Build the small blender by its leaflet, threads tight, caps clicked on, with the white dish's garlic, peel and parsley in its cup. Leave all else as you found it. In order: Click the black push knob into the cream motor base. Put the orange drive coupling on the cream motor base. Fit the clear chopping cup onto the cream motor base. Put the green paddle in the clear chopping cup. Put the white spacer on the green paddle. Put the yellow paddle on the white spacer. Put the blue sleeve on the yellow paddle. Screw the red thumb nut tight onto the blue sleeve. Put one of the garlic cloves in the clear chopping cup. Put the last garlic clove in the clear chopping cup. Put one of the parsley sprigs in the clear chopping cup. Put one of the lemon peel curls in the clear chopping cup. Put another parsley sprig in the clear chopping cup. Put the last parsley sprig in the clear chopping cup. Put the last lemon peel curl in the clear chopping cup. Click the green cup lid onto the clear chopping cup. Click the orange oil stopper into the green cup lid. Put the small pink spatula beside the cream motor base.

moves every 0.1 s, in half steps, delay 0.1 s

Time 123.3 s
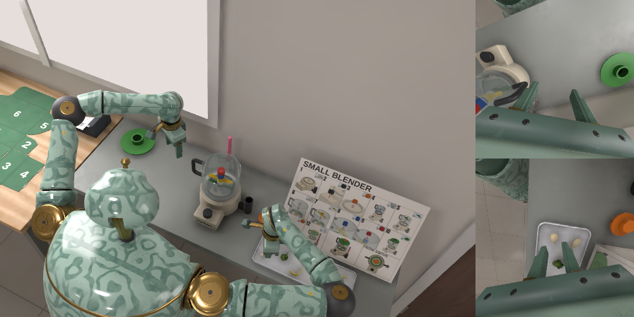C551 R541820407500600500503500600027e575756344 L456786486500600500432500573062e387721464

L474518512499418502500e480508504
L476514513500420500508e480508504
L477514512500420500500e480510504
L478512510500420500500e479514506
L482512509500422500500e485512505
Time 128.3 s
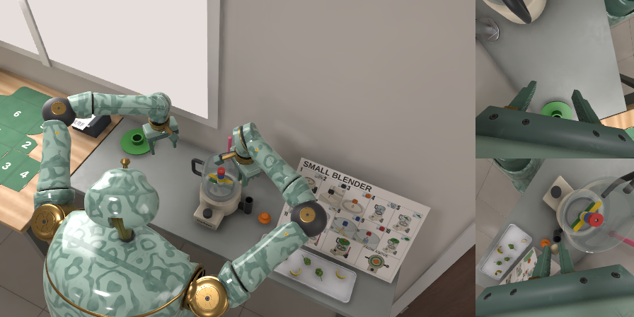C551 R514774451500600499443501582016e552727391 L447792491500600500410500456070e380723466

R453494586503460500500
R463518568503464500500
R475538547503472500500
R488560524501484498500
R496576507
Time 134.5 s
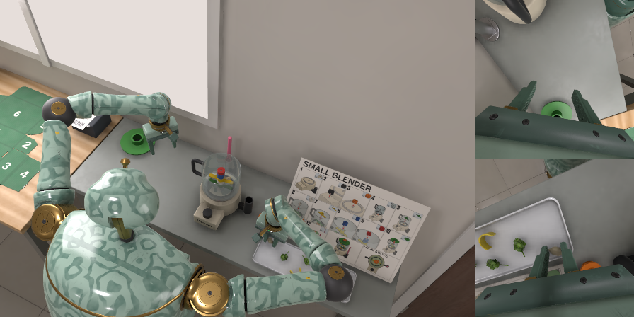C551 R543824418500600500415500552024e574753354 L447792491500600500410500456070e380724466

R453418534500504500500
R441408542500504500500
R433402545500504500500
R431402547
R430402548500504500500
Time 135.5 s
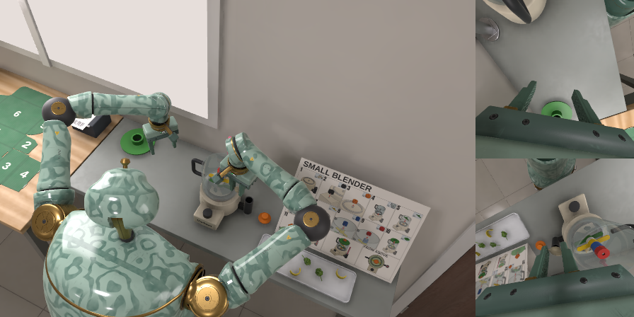C551 R511778441501600500419501558024e558729384 L447792491500600500410500456070e380723466

R422472565500506500500
R431498559500506500500
R447522550502504501500
R463540537502504501500
R482560519
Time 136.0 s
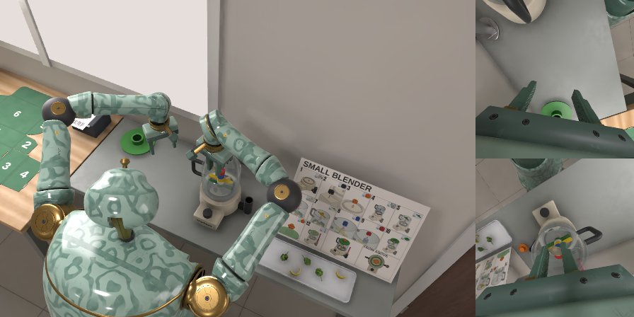C551 R493775455500600499421501562024e541725401 L447792491500600500410500456070e380724466

R495576506
R501578498
R501572498
R501554498
R501536498
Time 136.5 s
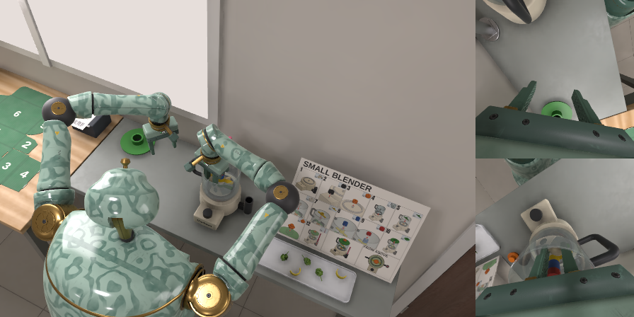C551 R491793457500600499422501563024e542735405 L447792491500600500410500456070e380724466

R500516497
hold
hold
hold
R500498500500500500509
hold
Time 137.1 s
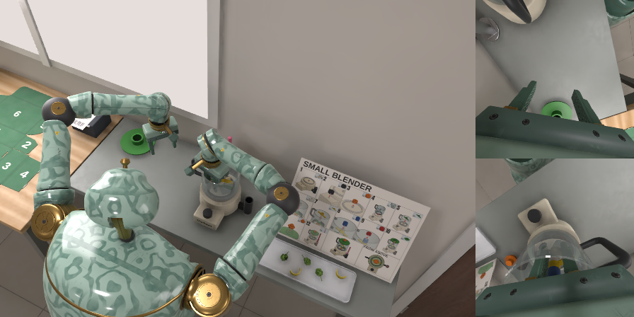C551 R491797457500600500422500562024e542738406 L447792491500600500410500456070e380724466

hold
hold
R498492499
R500478500
R500456500
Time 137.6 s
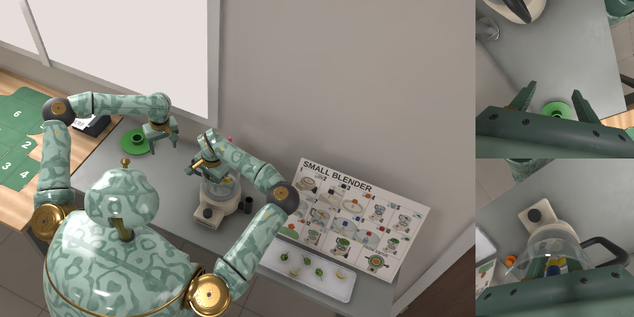C551 R491796457500600500422500563033e542737406 L447792491500600500410500456070e380724466

R500434497
R502424494500502500500
R508428491500504500500
R525440480500508500500
R548452459500514500500
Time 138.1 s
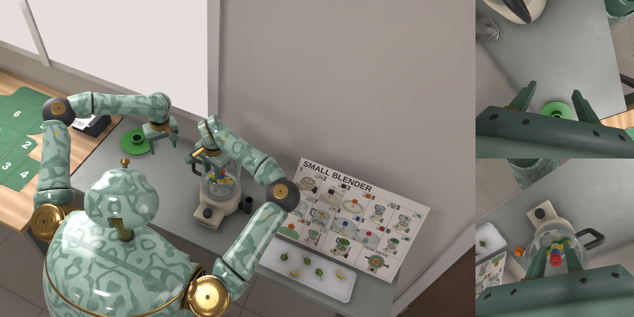C551 R494778455500600500424500565033e542727401 L447792491500600500410500456070e380724466

R568470442500516500500
R582492431500518500500
R586514429500516500500
R586534429498516499500
R584546432498514499500
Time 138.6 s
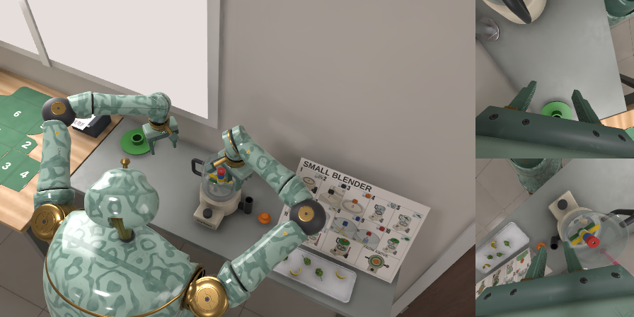C551 R512776441500600501433499574033e555727386 L447792491500600500410500456070e380724466

R581554432498512499500
R580560434498512499500
R577562437498512499500
R575566440500510500500
R573568442500510500500
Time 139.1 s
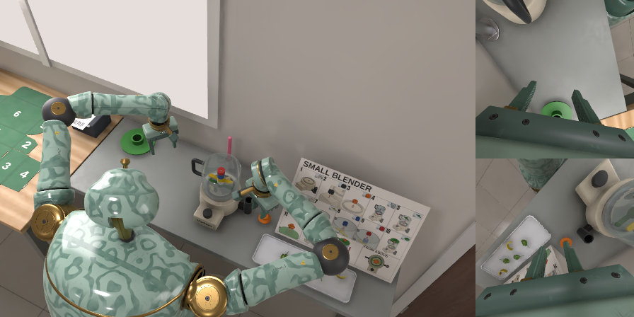C551 R535793423500600500442500582033e571740360 L447792491500600500410500456070e380724466

R573572442498510499500
R572572443498510499500
R567570446498508499500
R559564453498508499500
R547554464498508499500
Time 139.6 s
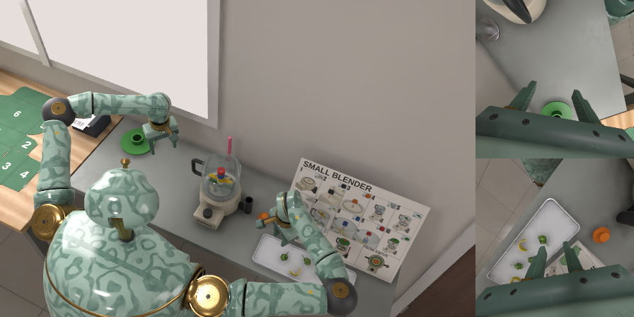C551 R551810411500600500449500586033e574749344 L447792491500600500410500456070e380724466

R533544473500506500500
R521532484501504498500
R508524494
R501514498
R497508500
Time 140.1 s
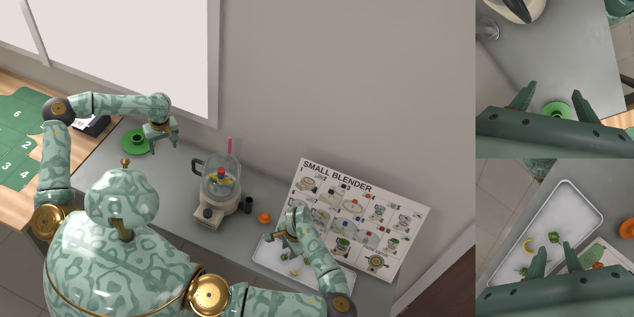C551 R558819406500600500452500588033e574755336 L447792491500600500410500456070e380724466

hold
hold
hold
R493506496500502500500
R487516494
R485526493
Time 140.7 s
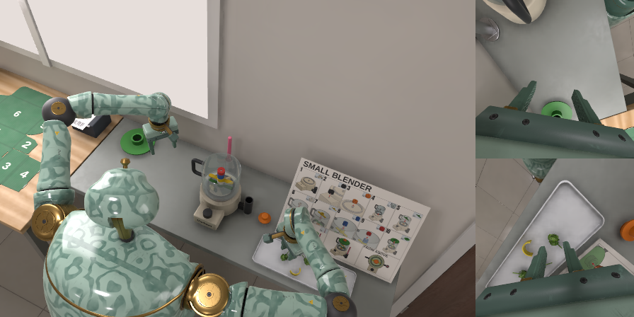C551 R556822406500600500453500588033e574755337 L447792491500600500410500456070e380724466

R488530492500500500497
R491526495
R495518496500500500497
hold
R500502500500500500497
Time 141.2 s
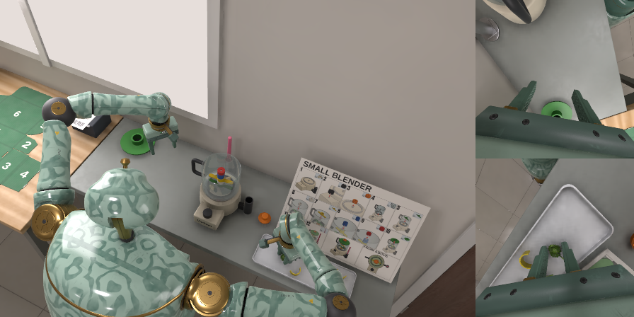C551 R554827405500600500453500588027e574757337 L447792491500600500410500456070e380724466

hold
R500498500500500500497
hold
hold
hold
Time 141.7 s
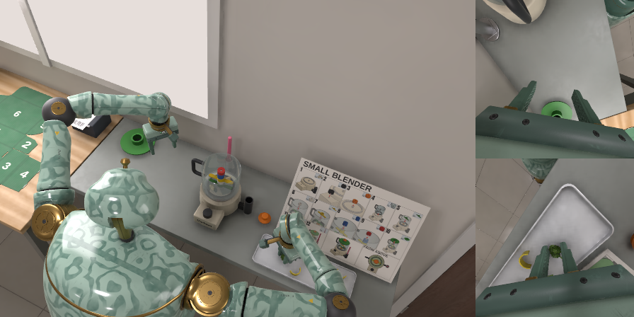C551 R555827405500600500453500588023e575757337 L447792491500600500410500456070e380724466

hold
R498500499500500500497
R498500499500500500496
R500500500500500500509
R501500498500500500497
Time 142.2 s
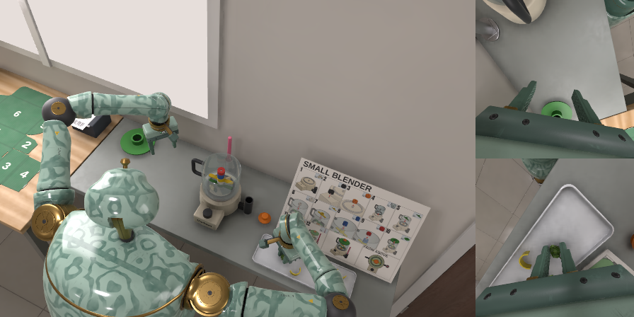C551 R554827405500600500453500588020e574757337 L447792491500600500410500456070e380724466

R501500498500500500509
R498498499
R498498499500500500497
R498498499500500500509
R500500500
R500500500500500500509
hold
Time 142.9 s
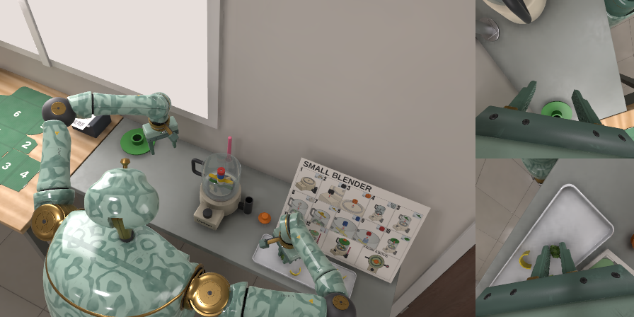C551 R555827405500600500453500588019e575757337 L447792491500600500410500456070e380724466

hold
R498486499
R497472500500504500500
R491456511500518500500
R481444523500532500500
R465430541500546500500
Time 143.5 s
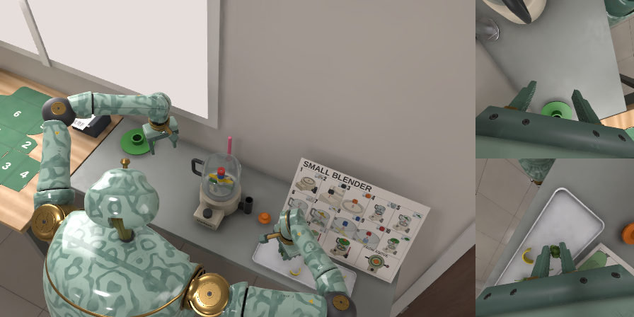C551 R553821406500600500460500592019e574756337 L447792491500600500410500456070e380724466

R454422558502552501500
R446420567502554501500e495454583
R443418570502554501500
R439418572500554500500
R438420573499554502500
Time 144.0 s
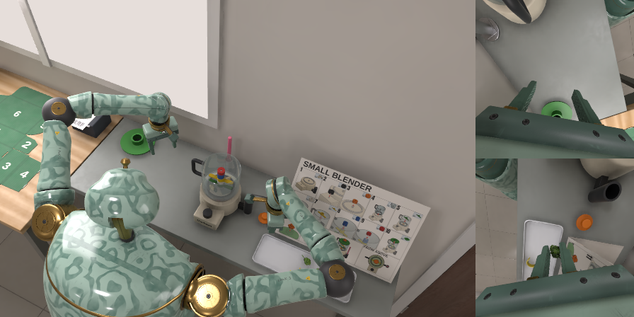C551 R541801422500600500506500600019e573746354 L447792491500600500410500456070e380724466

R438424573502554501500
R438426576502554501500
R437430577502554501500
R434436578502556501500
R433442579501558498500
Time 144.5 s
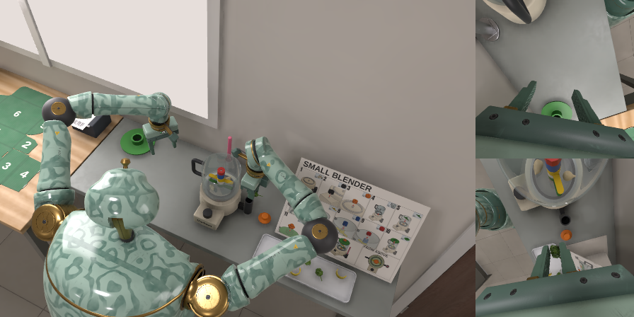C551 R524782441499600499552501585019e564735378 L447792491500600500410500456070e380724466

R431448581501560498500
R433462582503562500500
R433478582503564500500
R437498577502562501500
R443514570502560501500
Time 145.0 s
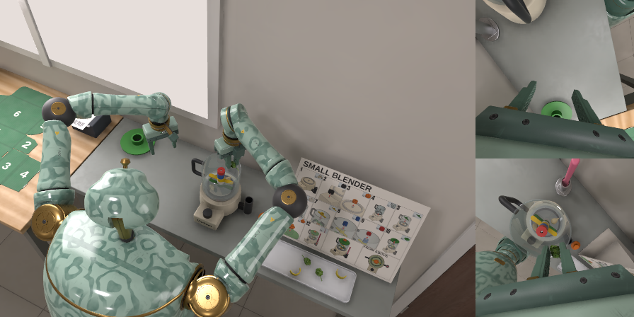C551 R506772462500600499589500545019e545729399 L447792491500600500410500456070e380724466

R459528552503554500500
R474538533501542498500
R489558517501524498500
R498574506
R501578498
